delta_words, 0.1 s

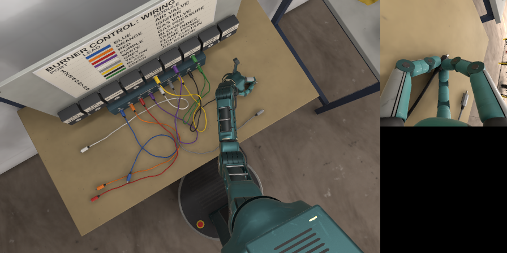R 270 1257 353, 75 63 19, 52 -39 -76, 6, tips 0 -14 151, 4 3 147, -13 7 152. Base. Camera 1281, 0 99 13, 100 0 0

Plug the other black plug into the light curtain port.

R left 6 up 27 away 10 tipnear 1 ccw 6 close 6t500506497i501501501m509494496 B500500500
